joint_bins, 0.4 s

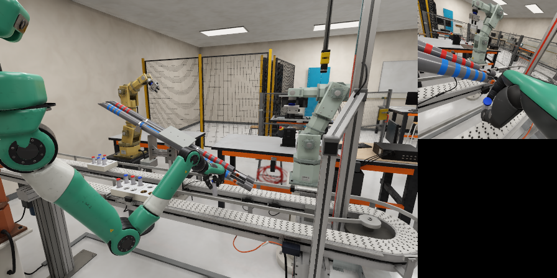R joints -14 22 112 4 -88 23, 703 204 1080, 12 33 -94, 99 -5 12, 5, tips 22 40 153, 24 76 155, 9 55 80. Camera 298 -686 1560, 38 89 -24, 92 -40 -2

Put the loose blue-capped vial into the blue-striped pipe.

140 156 108 153 113 66 0 128 128 128 128 128 128 128 129 127
